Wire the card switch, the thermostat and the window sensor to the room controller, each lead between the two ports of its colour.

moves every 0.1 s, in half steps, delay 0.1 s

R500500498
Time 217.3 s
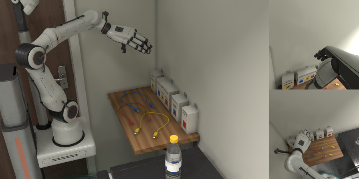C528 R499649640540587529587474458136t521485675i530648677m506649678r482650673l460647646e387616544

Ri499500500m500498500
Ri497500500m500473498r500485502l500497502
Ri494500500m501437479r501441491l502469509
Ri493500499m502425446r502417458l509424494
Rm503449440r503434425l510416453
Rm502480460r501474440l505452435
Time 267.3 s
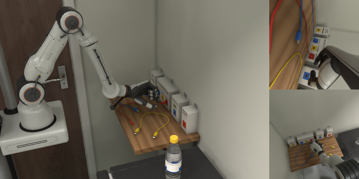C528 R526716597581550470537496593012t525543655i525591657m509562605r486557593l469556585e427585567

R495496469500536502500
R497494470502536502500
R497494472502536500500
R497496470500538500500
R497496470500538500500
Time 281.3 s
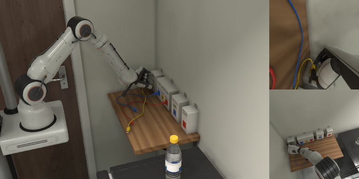C528 R519726672577558526470497595004t524548655i526582657m509564589r486561579l468560572e434601587

R478502496498502498500t501498499i500502499
R481500494498502498500t501497499i500503499
R483500494i500502500
R490498497t500500501i500502500m500499505r500498503l500499502
Ri499501500m500498510r500497509l501497507
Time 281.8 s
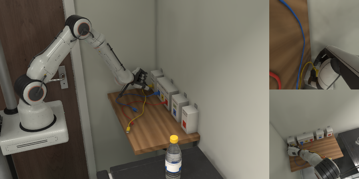C528 R515726671578558525471499596009t525545654i526586657m509564591r486560580l468559573e432599588

Rt499502500i499501500m500498511r500499507l501498505
Rt499501500m500500508r500499504l502497505
Rt499503500i500497500m500500506r500499507l501499507
Rt500505500i501495500l501499506
hold
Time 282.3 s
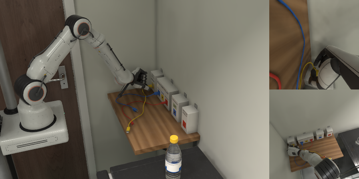C528 R515726671578558524471499596003t524549655i525584657m509562605r486557593l470555584e432599588

Rt500503500i500495500
Rt500498500i500495500
Rt501504497i501495497
Rt502518491i503484490m500500497r500501497l500501497
Rt504530483i506475482m500499495r500500496l501501496
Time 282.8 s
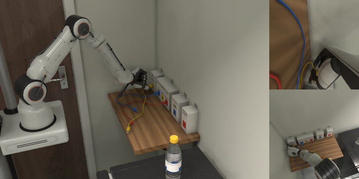C528 R515726671578558524471499596001t524549654i526581657m509562604r486557593l470555584e432599588

Rt505533480i507471479m500500495r500500496
Rt505535479i507469478m500500495r500500496l501501496
R500498500m500500496r500500496
R504498500m500500496r500501496l501501497
R508498501i507468476m500500496r500501496l500501497
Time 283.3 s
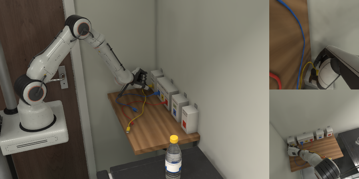C528 R515726671578558524471499596000t525550655i526581657m509562596r486558586l470557578e432599588

R514496504m500500496r500501496l500501497
R518496504m500500496r500501496l500501497
R522494504
R526494505i507468477m500502498r499502498l500501498
R526496505500500500500
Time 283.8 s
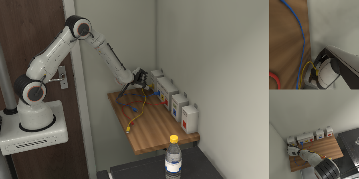C528 R516727672578558524471499596000t526550655i526581657m509562591r486559581l469559573e433600588

R522496504
R520496504
R524498505
R525496507
R523494509
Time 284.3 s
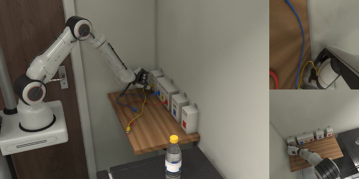C528 R517726672577559524470500595001t526550655i526581656m509564590r486560580l469559573e433601588

R524494505
R524494503
hold
hold
R516496502
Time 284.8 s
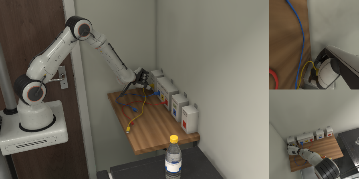C528 R517726672577559524470500595001t526550655i526581656m509564590r486560580l469559573e433601588

R508496501
R500498500
R494498497
R494498497
hold
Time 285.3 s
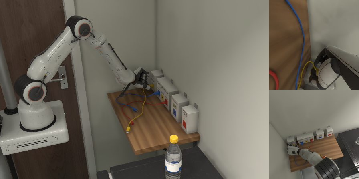C528 R517726672578558524471499596001t525550655i526581657m509564590r486560580l469559573e433600588

hold
R498496496t502519490i504482490
R501494494t501500500i500499500
R501494494t499499500i496501500
R500492496t500497500i494503499
R498480496t500497500
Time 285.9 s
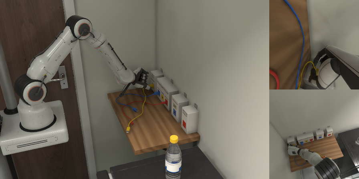C528 R517726672577558524470499596002t525550655i526582657m509564590r486560580l469559573e432600587

R493474495t500497500i500503500
R483466492t500493500i499509500m500499506r500499502l501498503
R475460491t499495500i498507500m500499508r500497509l501496505
R471464491t499497499i499504499m499500509r500498508l501497508
R475474491m499500508r500499504l500500505
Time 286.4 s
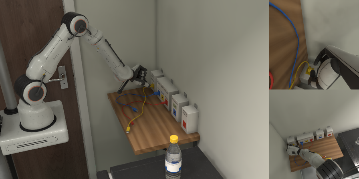C528 R513718670578558525470499596013t525543655i524591657m509562597r486558586l469556577e427593584

R487486492m500499506r500500503l501500503
Ri500499500m500499504r500500503l501500502
Rr500500503l501500502
Rr500500503l500500503
R498496496500502500500m500501501r500500503
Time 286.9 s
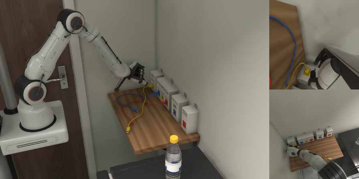C528 R511716669578558524471499596013t524542654i525591656m509561604r486557591l470556582e426591583

R497496490500506500500
R496498481500512500500
R494498467500522500500
R493496457500528500500
R493496451500532500500
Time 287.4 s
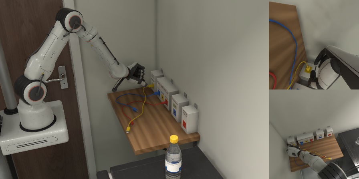C528 R510716665579559517480499598013t524542654i525591656m509562605r486557594l469556585e423589583

R494498445500536500500
R492496445500538500500
R492496443498538498500
R492496443498538498500
R492498443498538500500
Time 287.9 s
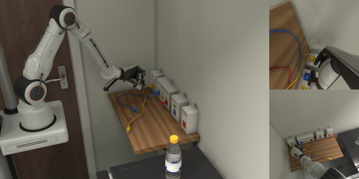C528 R509715650580559491512499599013t524542654i525591656m509562605r486557594l469556585e417586583

R492498443498538500500
R492498443498540500500
R492496443498540498500
R494496443498538498500
R494496443498538500500
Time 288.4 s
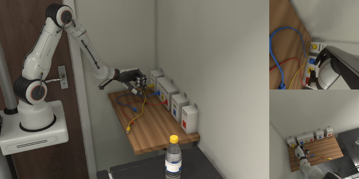C528 R507715632571559461548499588013t524542654i525591656m509562605r486557594l469556585e413584585

R494496443498538500500
R494496443498538498500
R496496443496540498500
R496496443496540500500
R494498443498538500500
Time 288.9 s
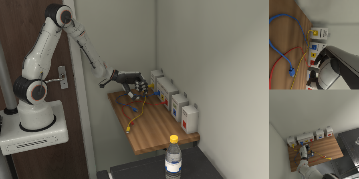C528 R505715617556559441573499568013t524542654i525591656m509562605r486557594l469556585e412585587

R494498443498538500500
R496496443498538500500
R496496443498538500500
R497496441498538500500
R497496441498538500500
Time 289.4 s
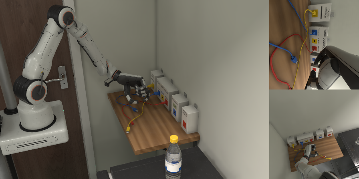C528 R502714599529558424593500536013t524542654i525591656m509562605r486557594l469556585e416587588

R496496443498538500500
R497498441498538500500
R497498441498538500500
R497496439498538500500
R497496439498538500500
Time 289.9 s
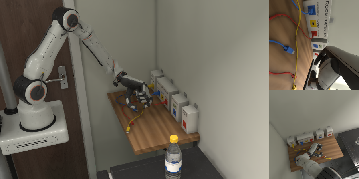C528 R500714585504558419600501505013t524542654i525591656m509562605r486557594l469556585e420590587

R497502439498536500500
R495508437496532500500
R495514435496528500500
R495520439498522500500
R495520451500514500500
